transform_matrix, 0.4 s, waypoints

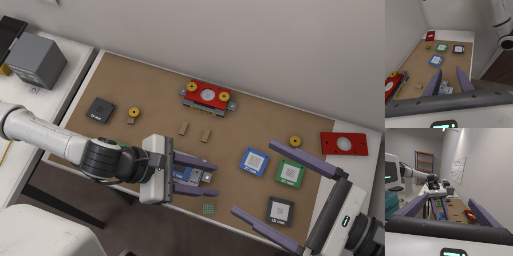R 434 -96 228, 3 100 -7, 100 -3 -1, 128. L 425 -9 73, 39 -65 -65, -86 -52 0, 45. Camera 252 -98 844, 31 22 -92, 51 -86 -4
right matrix: 0.010 1.000 0.025 0.434 0.069 -0.026 0.997 -0.096 0.998 -0.008 -0.069 0.228; gripper: 0.128
left matrix: 0.340 -0.856 0.390 0.425 -0.560 -0.517 -0.647 -0.009 0.756 0.001 -0.655 0.073; gripper: 0.045

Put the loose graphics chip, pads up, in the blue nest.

right matrix: 0.010 1.000 0.025 0.434 0.069 -0.026 0.997 -0.095 0.998 -0.008 -0.069 0.228
left matrix: 0.340 -0.856 0.388 0.421 -0.561 -0.516 -0.647 0.020 0.754 0.002 -0.657 0.070
